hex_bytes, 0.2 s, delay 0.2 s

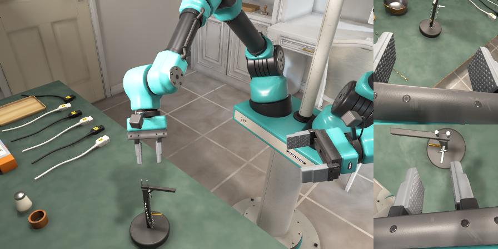R -94 506 567, 7 82 -56, -99 1 -11, 36. L 245 440 496, -97 22 -1, -1 -3 100, 94. Camera 728, 0 58 82, 100 0 0

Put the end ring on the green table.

8067FD8018008008009CD8007FF800800800800000
